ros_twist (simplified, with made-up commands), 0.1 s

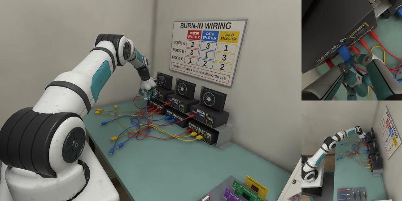R 699 511 918, 44 9 -89, -89 12 -43, 39, tips 0 28 100, 7 1 145, 16 22 108, -16 22 108, -10 3 145. Base. Camera 50 -343 1305, 56 75 -36, 81 -58 6

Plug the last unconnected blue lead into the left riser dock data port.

twist: {linear: {x: 0.000, y: 0.000, z: 0.000}, angular: {x: 0.00, y: 0.00, z: 0.00}}
gripper: {position: 0.038}
thumb: {thumb_x: 0.000, thumb_y: 0.000, thumb_z: 0.000}
index: {index_x: 0.052, index_y: -0.001, index_z: 0.008}
middle: {middle_x: 0.000, middle_y: 0.000, middle_z: 0.000}
ring: {ring_x: 0.000, ring_y: 0.000, ring_z: 0.000}
little: {little_x: -0.073, little_y: -0.024, little_z: 0.018}
cmd_vel: {linear: {x: 0.000, y: 0.000}, angular: {z: 0.00}}
